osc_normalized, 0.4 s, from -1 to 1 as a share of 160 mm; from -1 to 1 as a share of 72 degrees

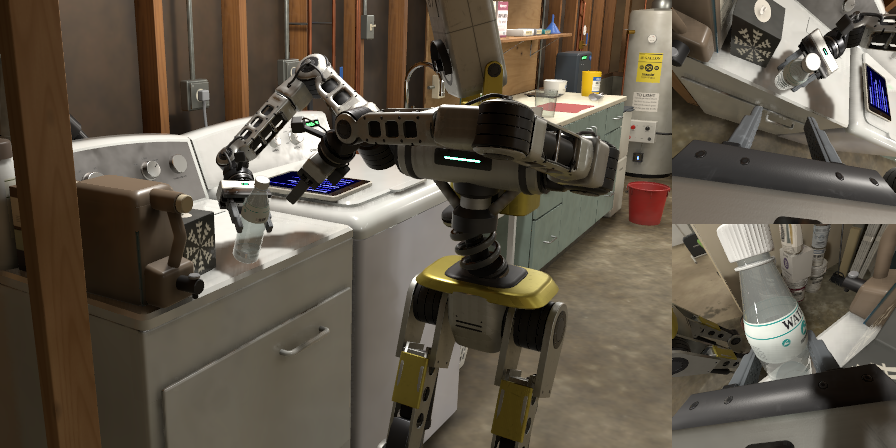R 218 -432 91, 49 70 -52, 85 -51 11, 57. L 253 -277 203, -18 -71 -68, -95 -6 31, 60. Camera 1408 569 547, -80 -53 -28, -55 83 0

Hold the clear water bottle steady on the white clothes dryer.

[0.029, 0.122, -0.037, -0.181, 0.043, 0.001, 0.14, 0.000, 0.000, 0.000, 0.000, 0.000, 0.000, -0.08]
